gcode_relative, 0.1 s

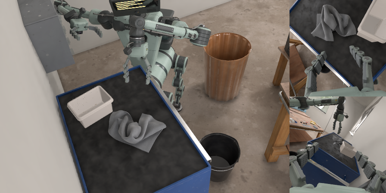R 408 -117 1123, 57 82 -7, 79 -52 33, 116. L 620 226 1101, 42 6 -91, 14 -99 0, 80. Camera 1424 666 1947, -61 -32 -72, -36 93 -11

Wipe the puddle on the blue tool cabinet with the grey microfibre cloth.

M2
